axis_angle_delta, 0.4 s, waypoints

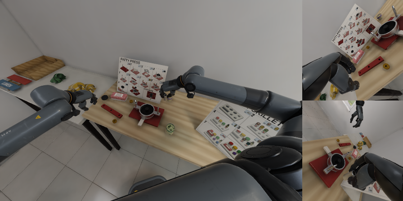R 531 -231 194, 23 -6 -97, 46 89 6, 7, tips 17 37 122, 25 65 125, 6 55 123, -14 43 56. L 568 218 201, 19 18 -96, -79 61 -5, 32, tips 16 -23 123, 26 -71 124, 6 -71 124, -13 -40 67. Base. Camera 126 -21 644, 65 -18 -74, -27 -96 0

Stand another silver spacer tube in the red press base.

right position: -2.2 5.3 -2.6; rotation: 0.36 0.38 0.85 6.7; gripper: 0.0; thumb: 0.2 0.3 -0.1; index: -0.1 -1.0 -0.3; middle: 0.0 0.3 0.1; ring: 0.0 0.0 0.0
left position: 0.1 0.0 0.0; thumb: 0.0 0.1 0.0; index: 0.0 0.0 0.0; ring: 0.0 0.0 0.0
base: 0.0 0.0 0.0
